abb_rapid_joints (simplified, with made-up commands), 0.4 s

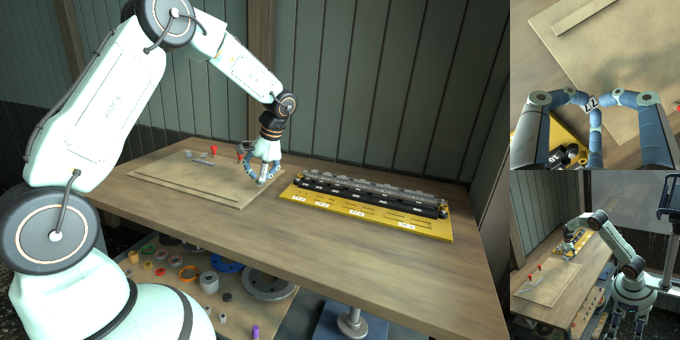R joints 106 38 91 28 61 -63, -111 -532 35, 25 0 -97, 49 -86 13, 18, tips 0 -18 133, 13 8 131, -16 10 133. Torso joints 166. Base. Camera -477 170 414, 43 -81 -40, -88 -47 0
MoveAbsJ [106.2,38.4,91.2,28.3,60.9,-62.8], v10, fine, tool0;
g_MoveTo 18.4;
Set_thumb [0.0,-17.9,132.6];
Set_index [12.8,7.5,131.2];
Set_middle [-15.8,10.4,132.6];
Set_torso [165.6];
Set_base [0.0,0.0,0.0];

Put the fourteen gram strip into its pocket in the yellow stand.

MoveAbsJ [115.0,42.3,85.9,29.2,61.0,-71.6], v300, fine, tool0;
g_MoveTo 14.9;
Set_thumb [0.0,-15.8,131.6];
Set_index [12.5,7.4,131.2];
Set_middle [-14.6,8.4,131.1];
Set_base [-0.1,0.0,0.0];
